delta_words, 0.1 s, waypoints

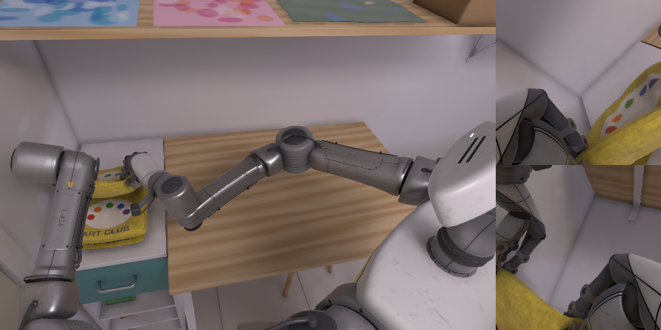R -292 614 564, -55 77 33, -42 -60 68, 0, tips 17 40 135, 26 54 136, 10 57 137, -11 52 131. L -441 613 532, -22 97 4, 29 11 -95, 3, tips 16 -35 135, 25 -53 135, 10 -56 138, -11 -51 132. Base. Camera 1557, 5 69 72, 100 -7 0

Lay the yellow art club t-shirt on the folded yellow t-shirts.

R right 10 down 20 near 30 tipaway 1t504533485i494482491m496486492r500500500 L right 10 down 20 near 30 tipnear 4 tipright 1 close 3t505464485i496517492m496514493r500499500 B500500500
